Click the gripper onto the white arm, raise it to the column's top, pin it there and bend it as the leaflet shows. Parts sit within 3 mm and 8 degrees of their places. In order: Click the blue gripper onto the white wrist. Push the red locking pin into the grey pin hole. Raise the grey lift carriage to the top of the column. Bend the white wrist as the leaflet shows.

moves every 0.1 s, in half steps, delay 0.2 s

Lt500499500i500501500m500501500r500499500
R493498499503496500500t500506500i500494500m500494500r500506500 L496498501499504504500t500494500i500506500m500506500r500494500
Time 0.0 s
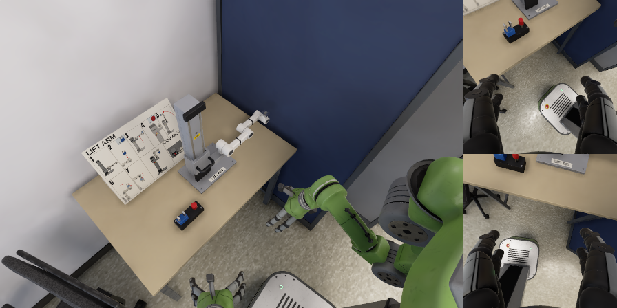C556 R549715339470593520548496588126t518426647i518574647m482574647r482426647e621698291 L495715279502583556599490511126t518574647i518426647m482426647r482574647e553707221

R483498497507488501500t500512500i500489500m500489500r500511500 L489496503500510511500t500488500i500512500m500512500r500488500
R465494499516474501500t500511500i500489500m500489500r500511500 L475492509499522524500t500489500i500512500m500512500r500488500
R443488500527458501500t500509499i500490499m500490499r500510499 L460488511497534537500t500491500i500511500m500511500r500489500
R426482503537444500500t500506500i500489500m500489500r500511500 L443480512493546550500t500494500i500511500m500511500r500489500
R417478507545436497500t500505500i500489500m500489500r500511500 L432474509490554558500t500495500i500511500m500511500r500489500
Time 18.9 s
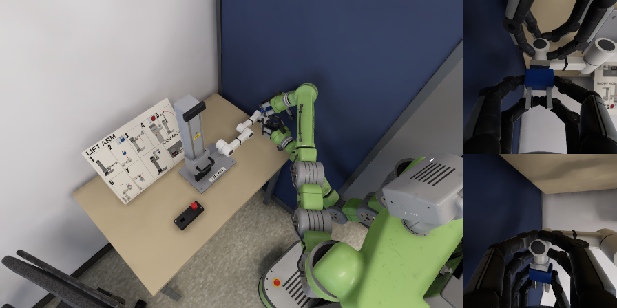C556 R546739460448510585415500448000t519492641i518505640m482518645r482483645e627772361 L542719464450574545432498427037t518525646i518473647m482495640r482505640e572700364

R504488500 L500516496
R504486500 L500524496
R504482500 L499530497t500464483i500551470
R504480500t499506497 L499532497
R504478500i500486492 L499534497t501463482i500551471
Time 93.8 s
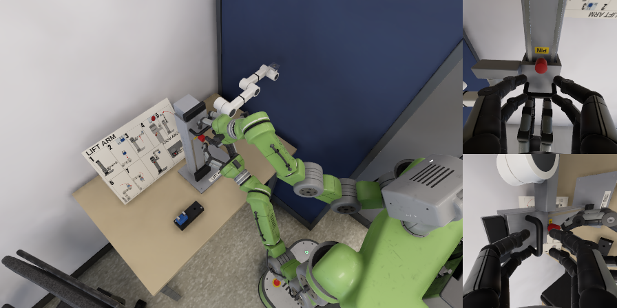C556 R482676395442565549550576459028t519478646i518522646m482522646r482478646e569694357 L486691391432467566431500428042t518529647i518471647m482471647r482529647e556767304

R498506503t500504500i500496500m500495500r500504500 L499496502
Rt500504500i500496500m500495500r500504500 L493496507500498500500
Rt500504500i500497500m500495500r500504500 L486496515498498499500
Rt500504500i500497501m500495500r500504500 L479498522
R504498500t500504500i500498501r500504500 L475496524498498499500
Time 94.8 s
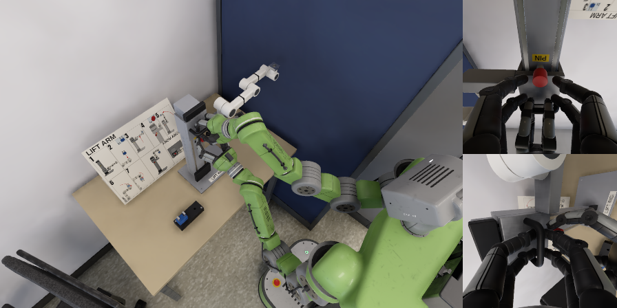C556 R479679398442565549550576459002t519491646i518509646m482508646r482490646e568694358 L478691398430469565432500427035t518525647i518475647m482471647r482526647e551764310

R506482499t500499501i500501500m500501500r500499501 Lt500500499i500501499r500494500
R506480499 Lt501491496i500514494m500511497r500491496
R507482497r500494503 Lt501478490i500532484m500530489r500473486
Ri500495499r500497502 Lt500467482i500546470m500544477r500462473
Ri500493498m500493498r500499500 Lt500465479i500549466m500537478r500467475
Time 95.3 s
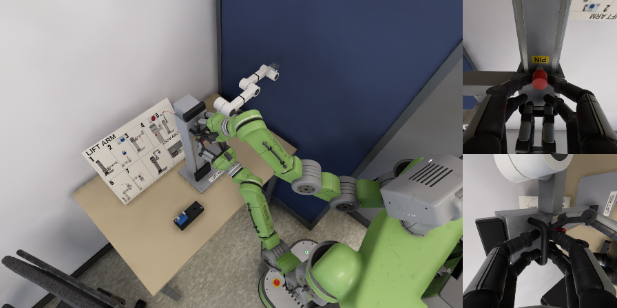C556 R479677398442565549550576459006t519492646i518514648m482514648r482493645e568692358 L478691398430469565432500427020t518518647i518482647m482473646r482513646e551764311

Ri500491497m500492497 Lt500465480i500548467m500529483r500475482
Ri500490497m500491497 Lt500467481i500546469m500527485r500477484
Ri500489496m500490496 Lt500468482i500545471m500525486r500478486
Ri500488496m500489496 Lt500469483i500544472m500524486r500479486
Ri500487495m500488495 Lt500470484i500543473m500523487r500480487
R507490497i500487495m500488495 Lt500471485i500542475m500522489r500481488
R507488497i500486494m500487494
R506484499i500486494m500487494 Li500541476m500521489
R506480499i500485494m500486494 Lt500472485r500482488
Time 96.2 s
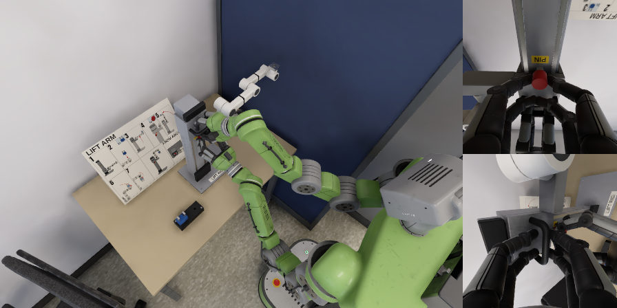C556 R479677398442564549550576459007t519491647i518514648m482514648r482491646e568692358 L478691398430469565432500427017t518516646i518483647m482489642r482499639e551764311

R504476500i500484493m500485493
R506476499i500482492m500483493 L509498497t500472486i500540477m500520489r500482489
R506476499i500480491m500481492 L513498491
Ri500478491m500479491 L519498486
Ri500477490m500478491 L526496478t500473486m500519490r500483489
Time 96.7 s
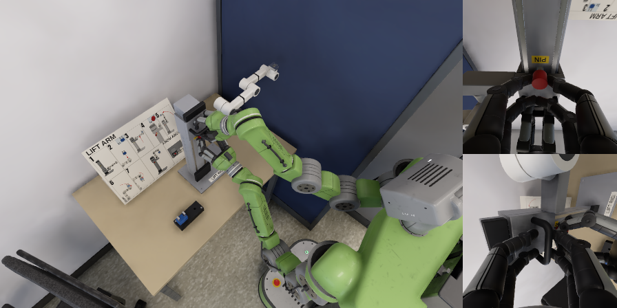C556 R478676398442565549550576459010t519491647i518517649m482517648r482491646e568691358 L478691398430469565432500427017t518516646i518483647m482489642r482499640e551764311

Ri500475489m500477490 L531496474i501538478m500518490r500484490
Ri500474489m500476490 L533496474t500474487i501537479m500517491r500485491
Ri500474488m500475489 L528496478t500475488i501537480m500516492r500486492
Ri500474488m500475489 L522498484i501536480
Ri500474487m500475488 L518498487t500476488i501536481
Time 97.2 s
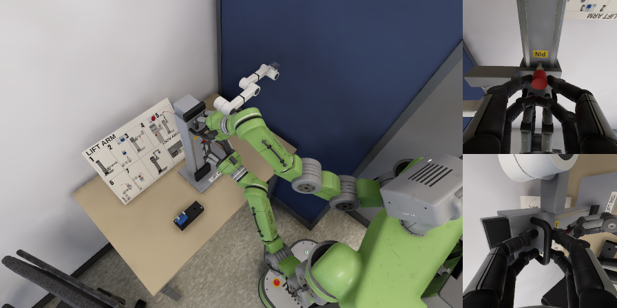C556 R478676398442565549550576459008t519491647i518515648m482515648r482491646e568691358 L483691393430469565432500427017t518516647i518483647m482489642r482499640e554766307

Ri500473487m500475488 L514496490i501536481m500515492r500487492
Ri500473487m500474488 L509496494
Ri500472486m500474487
Rm500474487
Ri500472486m500474487
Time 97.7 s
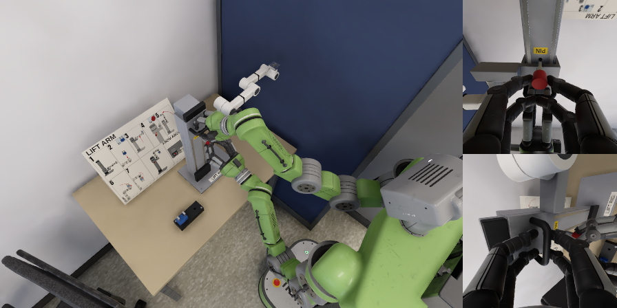C556 R478676398442565549550576459006t519491647i518513647m482513647r482491646e568691358 L486691391430469565432500427017t518516647i518483647m482489642r482500640e555767305

hold
Rm500474487
hold
Ri500473485m500475486
L507496497
Ri500473485m500475486 L508496495
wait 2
Rm500476487
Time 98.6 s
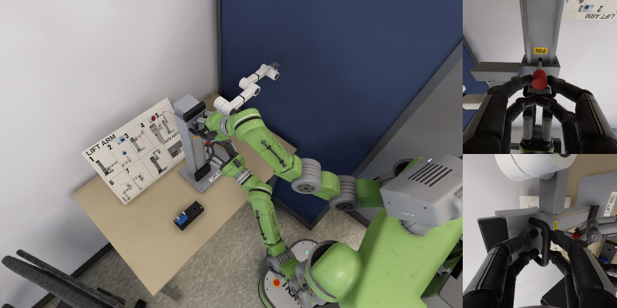C556 R478677398442565549551576459003t519491647i518510646m482509646r482491646e568691358 L486691391430469565432500427017t518516647i518483647m482489642r482500640e556767305

Ri500474486
L508496495
L511498490
Rm500476488 L515500481500500500500i501536481
L518502471i501536481
L515510462496500495500i501536481
Ri500474487 L510518454490498486500i501536481
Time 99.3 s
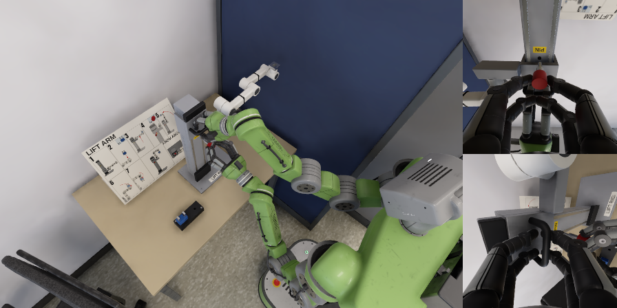C556 R478677398442565549551576459003t519491647i518509646m482509646r482491646e568691358 L487691388430469565432500427017t518516647i518483647m482489642r482500640e557767303

Rm500477488 L502530444482496476500i501536481
L494542435472496466500i501536481
R509476497i500475487 L487552432467498460500i501536481
R509484497 L483556434463496455500i501536481
R508498498 L480558442462496452500i502536481
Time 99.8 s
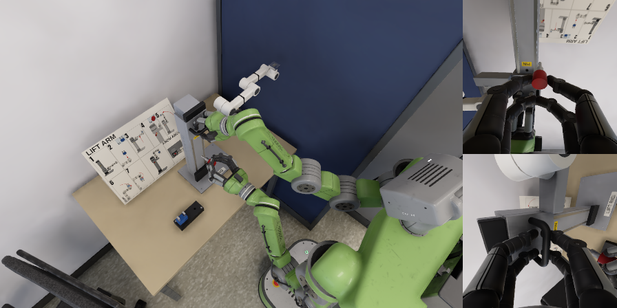C556 R478677398442565549551576459002t519491647i518509646m482509646r482491646e568691358 L487699377426489566433501425017t518516647i518483647m482489642r482500640e559767296

R508518498m500479489 L477560450462496452500i502536481
R508544498i500481489m500483491 L472562458462496452500i502536481
R506574499i500489493m500488493 L468562468462496452500i502536481
R502596501i500507503m500505503r500505499 L464562479460496451500i502536481
R502602501i500513506m500512506 L460562489460494451500i502536481
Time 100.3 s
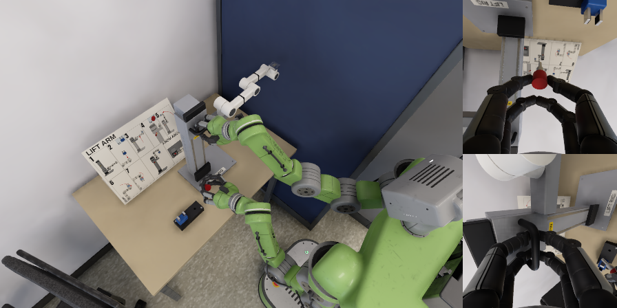C556 R479681398441563549549577459000t519486648i518497642m482496641r482486648e569697358 L481717362430541559436502423017t518516647i518483647m482489642r482500640e552757298

R504608498t500510497i500514506m500514506r500507498 L457562496461494454500i502536481
R508610495t500509497i500509503r500508498 L456562505461496454500i502536481
R508608495t499509498r500508498e519590496 L457560511464496456500t500476489i502536481
R508610495t499509497r500509498 L461554516470496462500i502536481
R509608494t500506498i500497499m500497499r500507497 L472548513478498472500i502536481
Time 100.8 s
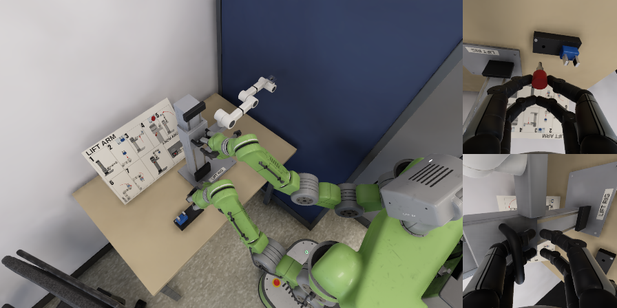C556 R478707398441565549550576459006t519487647i518508646m482508646r482486647e573715358 L468736359459586532440501420017t518516647i518483647m482489642r482500640e539739305

R510608492t500507497i500491497m500492497r500510496 L483540508485498483500i502535481
R510600492i500490496m500491496r500510496 L492530505493498493500i502535482m500515493e488496511
R512590493t500507497i500493497 L501522503i502535482r500487493e499504502
R512578493i500497499m500496499r500508497 L504514500i502535482e502506497
R512566493t500506498m500497499e517536496 L504506498t500477489i502535482e500508500
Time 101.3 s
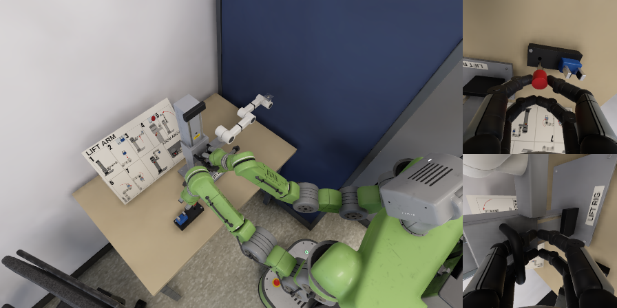C556 R478729398442565549550576458000t518489646i518503644m482504644r482490646e578732357 L463747362476596517442500419017t518516647i518483647m482489642r482500640e530729311

R510552492t500507498i500497499m500496499r500509497 L504500498i502535482m500514493r500488493
R510540492 L504498498500500500500i502534482
R512532493m500497498 Li502534482
R512526493t500506498i500499499m500498499r500508497 L503496499i502534482
R512520493t500505498m500499500r500507498 Li502534482
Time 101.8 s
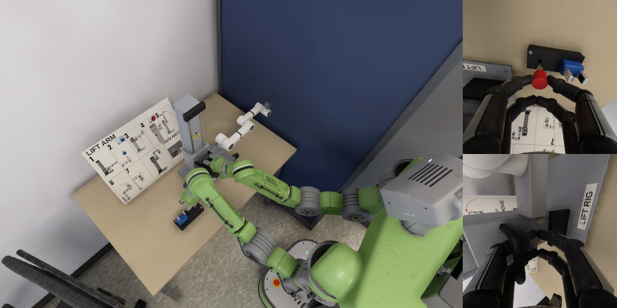C556 R478742398442565548550576458000t518489647i518502644m482503644r482490646e581739356 L463750362476596517442500419017t518516647i518483647m482489642r482500640e531731311

Ri500500499r500506498 Li502534482
R510512492m500499499 Li502534482
Ri500499500r500507498 Li502534482
Rt500507497i500497499m500497498r500509496 Li502534482
Rt500508497i500495498m500495498r500511496 Li502534482
Rt500508497m500494498r500512496 Li502534482
Rt500509497i500494497m500493497r500513496 Li502534482
Rr500513495 Li502534482
Rm500494497r500512495 Li502534482
Rt500507497i500496498m500496498r500511496 Li502534482
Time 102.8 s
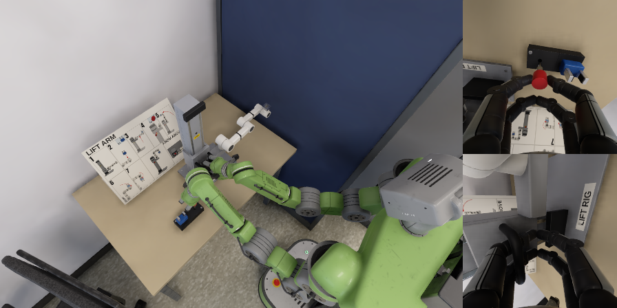C556 R478744398442565548550576458000t518489646i518502643m482502644r482490646e582740356 L463750362476596517442500419017t518516647i518483647m482489642r482500640e531730311

Ri500497499m500497498r500509496 Li502534482
R512512493t500506498i500498499r500509497 Li502534482
R512516493 L504500500i502534482
R512522493t500508497i500496498m500495498r500511496 L504506500500502500500i502534482
R512530493 L504510500498502499500i502534482
R512538493r500510496 L503510499i502534482
R512542493m500496498 L502510501i502534482
R512540493 L503512499i502534482
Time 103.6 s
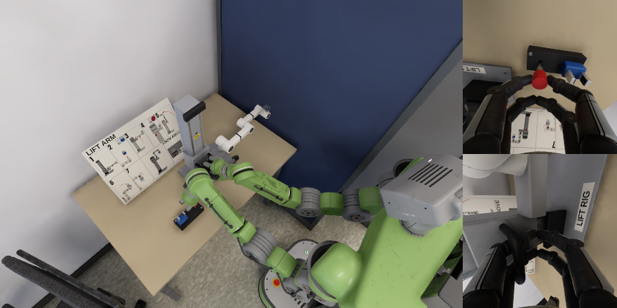C556 R478747398442565548550576458000t518489646i518502644m482502644r482490646e583741356 L463752362477596517441500419017t518516647i518483647m482489642r482500640e531731311

R512538493 L504510500i503534482
R510534492 L506506499i503534482
R512528493 L503502499i503534482
R512522493 Li503534482
Rm500495498r500511496 Li503534482
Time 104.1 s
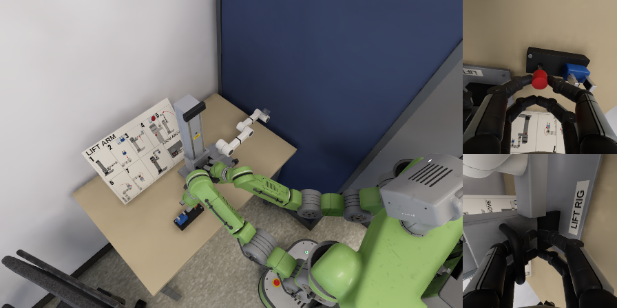C556 R478753398442565548550576458000t518489646i518502644m482502644r482490646e584744356 L463755362477596517441500419017t518516647i518483647m482489642r482500640e531733311

Ri500495498r500512496 Li503534482
Rt500509496m500494497 Li503534482
Li503534482
Rt500509497 Li503534482
Rt500509497i500495497m500494497r500513495 Li503534482
R512514493t500505498i500497498m500497498r500507497 L504500498i503534482
R512508493t500501500i500499500m500499500r500501500 L504504498i503534482
R513498491t500499499i500501500m500501500r500499500 L504508498i503534482
R513484491t500499499i500502500m500502500r500499500 L504512500i503534482
R510470492t500500499i500503500m500503500r500499499 L504512500t500487495i502520492m500508497r500493496
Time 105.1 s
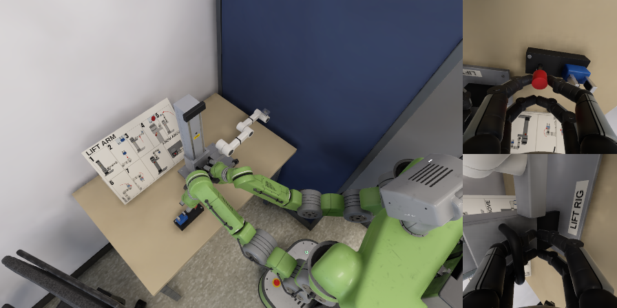C556 R478753398442565548550576458000t518488646i518501643m482502644r482488646e585744356 L463756362477596517441500419017t518516647i518483647m482489642r482500640e531734311

R510464492t500499500i500504501m500504501r500498500 L506508499t500499500i500502500m500501500r500499500
R508466495t500493500i500514502m500513502r500492501 L504506498t500501500i500499500m500499500r500501500
R505470496t500488500i500518502m500517502r500489501 Lt500501500i500499500m500499500r500501500
R505474496t500491500i500516502m500515502r500492500 Lt500501499i500499499m500499499r500502499
R512480493t500497500m500510501 Lt500502500i500498500m500498500r500503500
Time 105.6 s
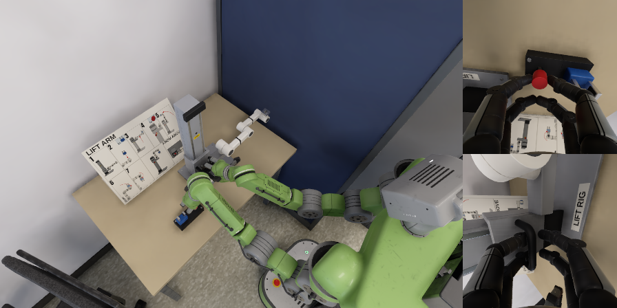C556 R480747397441565549550576459004t518485646i518505644m482505644r482486646e584742355 L463759362477596517441500419020t518517647i518481648m482488643r482500641e531736310

R522480484t500501500i500505501r500498500 Lt500507499i500494499m500491501r500514503
R534476472 L503496499t500506500i500495499m500491503r500517505
R547468471497502505500 L506490499t500503500i500497499r500516505
R561470482494508513500m500501500 L507480497r500511503
R574472503489516524500 L510468495m500498502
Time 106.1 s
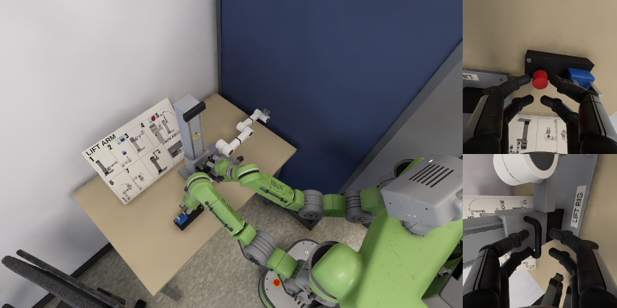C556 R483741395441564549550577459031t518475646i518523646m482523646r482477646e585742354 L463759362477596517441500419030t518523647i518477647m482482643r482509642e531736310

R589476524485522535500 L514456493i500501500m500498501
R602478541481528545500 L514452490t500505500i500496500m500494501r500507501
R607478552478532550500 L510456485502502504500t500510500i500490500m500489500r500512501
R607480559475534553500t500495500i500506500m500506500r500494500 L505464477506504509500t500512500i500488500m500488500r500513501
R602484563476536556500t500492500i500509500m500508500r500492500 L499472464512508515500m500491500r500509500
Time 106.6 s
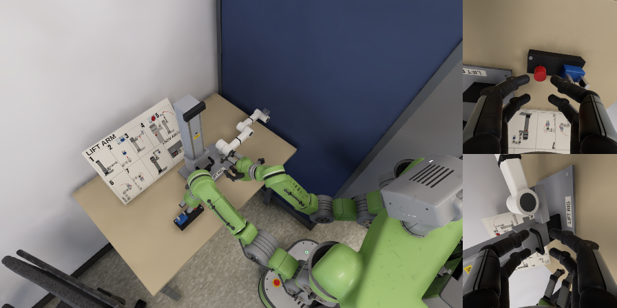C556 R503733396434554552523581445032t518476646i518523646m482524646r482476646e600752353 L465751360477596517441500419034t518525647i518475647m482475647r482524646e532731310

R599488568476536556500 L495480449518510521500
R592492571477534554500i500504500 L492484438522512526500
R587496575477534554500 L492490435523514527500
R582500579477534554500 L493494441522514526500
R577504583477536554500 L494500451519510522500
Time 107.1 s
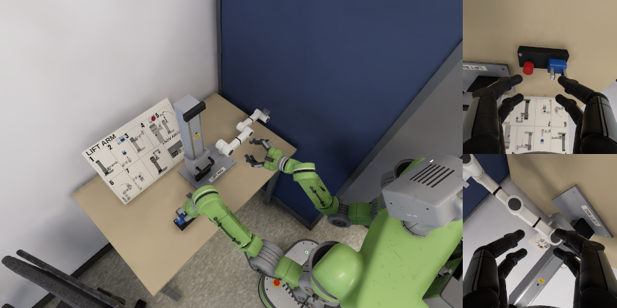C556 R527729410430535562472567431047t518468646i518531647m482531646r482469646e623763354 L464744352466590528436500423057t518537647i518464647m482464647r482536647e536738301

R573506587478536553500 L497502465514508516500
R564508586479534551500 L499502480506504509500
R557510582481530547500 L500500493502502504500
R544510569484526540500e500516507 L501500498e500500500
R531508548490518527500 Le504496498
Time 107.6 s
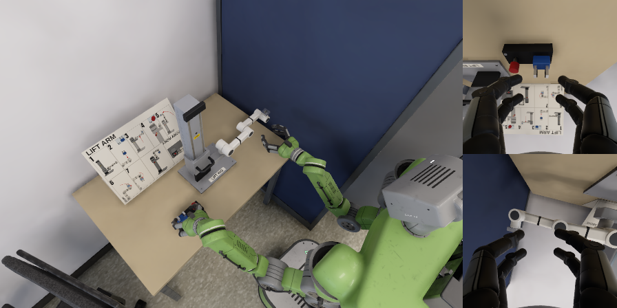C556 R547729432438517577428528436048t518468646i518532647m482532646r482468646e635768352 L462743340454576546429500430057t518537647i518464647m482463647r482536647e542749291

R518504528495510516500
R507500512
R503500502499502502500
hold
hold
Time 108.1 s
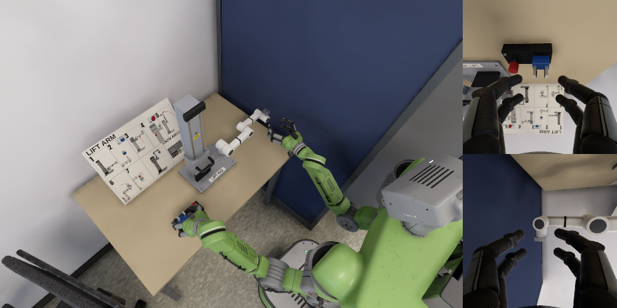C556 R556731446448510585415500448048t518468646i518532647m482532646r482468646e636770353 L462743340454575547429500430057t518537647i518464647m482463647r482536647e543749291

hold
hold
R501498498
L500500500
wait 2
L501498498
hold
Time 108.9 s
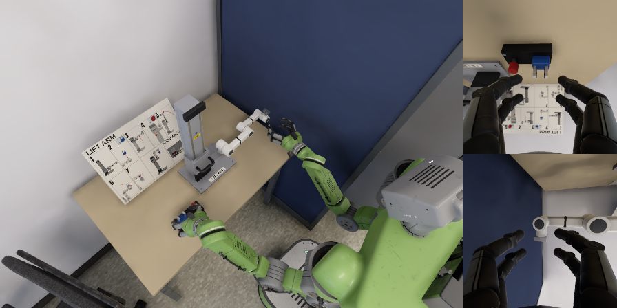C556 R556731446448510585415500448048t518468646i518532647m482532646r482468646e635770353 L462744340454575547429500430057t518537647i518464647m482463647r482536647e543749291

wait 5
L493516507500498500500
L484538518
L476558527500496500500
L469566530
L473558528502496501500
L479540522t500497500i500503500m500503500r500497500
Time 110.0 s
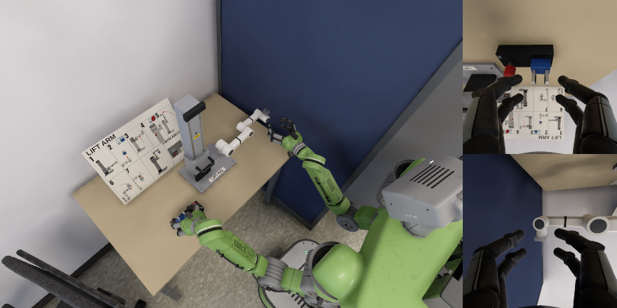C556 R556731446448511585415500448048t518468646i518532647m482532646r482468646e635770353 L458751343453576546430500429057t518537647i518464647m482463647r482536647e543752292

L485528516t500491500i500508500m500508500r500491500
L488520511t500487500i500512500m500512500r500488500
L493512507500500500500t500487500i500512500m500512500r500488500
Lt500495500
Lt500487495i500520494m500516494r500483494
